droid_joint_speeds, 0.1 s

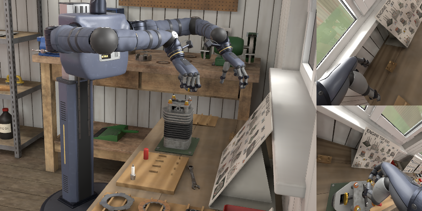R joints 96 13 -93 100 59 -90 95, 534 37 214, 0 0 -100, 99 -10 0, 2, tips 18 34 106, 19 58 108, 7 45 63, -10 43 56, -22 42 51. L joints 104 70 -104 109 70 -59 44, 555 332 207, -1 0 -100, -100 4 1, 94, tips 15 8 124, 24 -101 125, 6 -101 125, -10 -41 66, -21 -39 60. Torso joints 641. Base. Camera 1395 -1182 608, -61 74 -29, 76 65 4

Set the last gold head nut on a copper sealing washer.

[-0.11, -0.20, -0.05, -0.07, -0.09, -0.06, 0.22, 0.99, 0.000, 0.000, 0.000, 0.000, 0.000, 0.000, 0.000, 0.000, 0.000, 0.000, 0.000, 0.000, 0.000, 0.000, 0.000, 0.00, 0.01, 0.00, 0.00, 0.00, 0.00, 0.00, 0.02, 0.000, 0.000, 0.000, 0.000, 0.000, 0.000, 0.000, 0.000, 0.000, 0.000, 0.000, 0.000, 0.000, 0.000, 0.000, 0.001, 0.000, 0.000, 0.00]
